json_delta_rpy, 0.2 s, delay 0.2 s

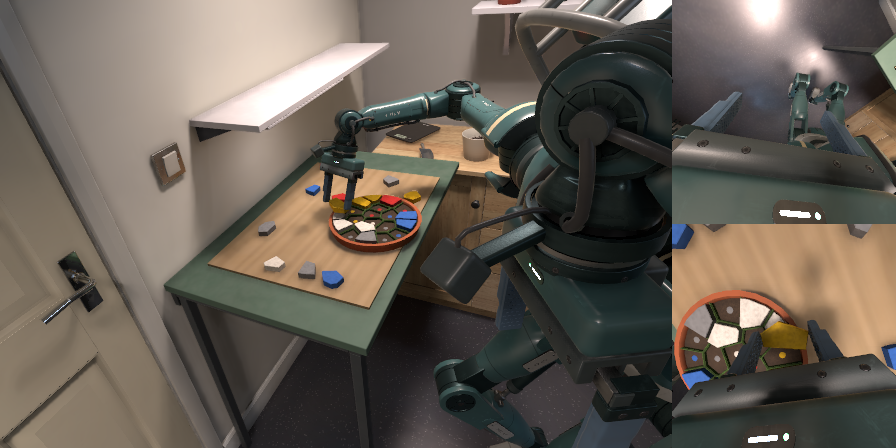R 421 -449 74, 24 25 -94, 71 -70 0, 64. L 284 306 347, 0 0 -100, 0 -100 0, 110. Base. Camera 423 489 626, 1 -83 -55, -99 6 -10

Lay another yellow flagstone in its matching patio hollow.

{"right": {"position": {"x": -8.1, "y": -2.7, "z": -1.2}, "rotation": {"roll": -0.3, "pitch": -0.4, "yaw": 2.9}, "grip": 0.52}}
